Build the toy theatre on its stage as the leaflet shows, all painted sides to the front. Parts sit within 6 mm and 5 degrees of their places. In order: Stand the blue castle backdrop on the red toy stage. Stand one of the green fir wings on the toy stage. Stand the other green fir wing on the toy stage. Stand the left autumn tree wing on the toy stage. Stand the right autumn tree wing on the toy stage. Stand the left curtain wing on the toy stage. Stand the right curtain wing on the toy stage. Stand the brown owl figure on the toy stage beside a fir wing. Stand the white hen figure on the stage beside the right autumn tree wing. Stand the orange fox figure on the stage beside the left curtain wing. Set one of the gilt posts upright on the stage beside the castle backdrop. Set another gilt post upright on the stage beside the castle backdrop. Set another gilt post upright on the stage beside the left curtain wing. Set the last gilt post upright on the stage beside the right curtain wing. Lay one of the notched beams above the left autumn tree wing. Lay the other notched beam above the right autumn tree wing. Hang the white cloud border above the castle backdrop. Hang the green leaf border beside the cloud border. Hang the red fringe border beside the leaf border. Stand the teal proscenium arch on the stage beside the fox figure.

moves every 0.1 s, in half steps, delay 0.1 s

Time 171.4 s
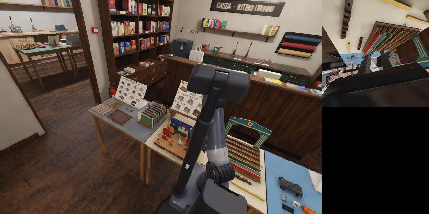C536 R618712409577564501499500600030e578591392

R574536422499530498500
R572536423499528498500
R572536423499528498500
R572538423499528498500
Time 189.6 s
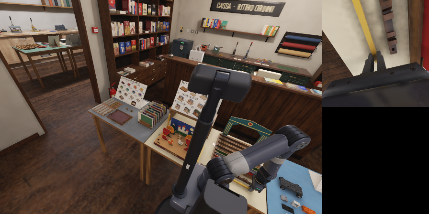C536 R684749358499600500553500585011e663608354

R499506498
R500504500
R500502500
hold
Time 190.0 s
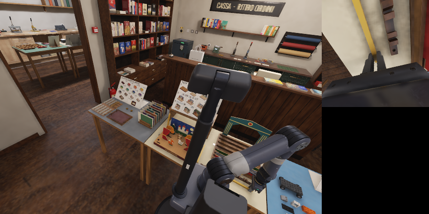C536 R684750358500600500553500585011e664609354

hold
R500500500
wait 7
R500500500500500500513
hold
hold
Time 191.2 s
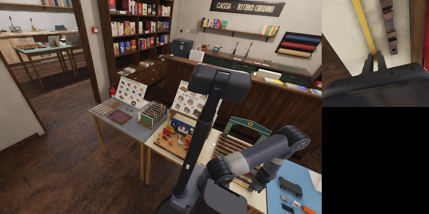C536 R684750358500600500553500585018e664609354

hold
R497496499
R496486499
R496476501
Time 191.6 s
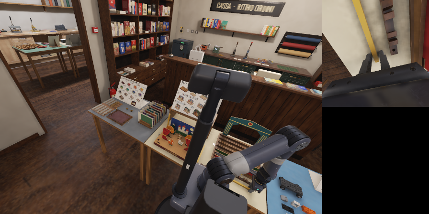C536 R684750358499600500553500585024e664609354

R492470503499500496500
R485468505496500495500
R474466511492500490500
R466468518491500486500
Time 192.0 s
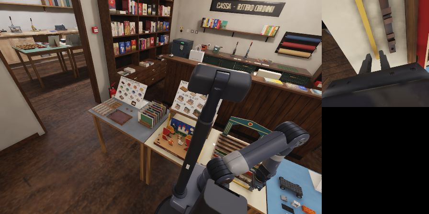C536 R682743359503600498553500585024e659604355

R464474519490500484500
R464482519490500484500
R465488521490500484506
R467490520490500484500
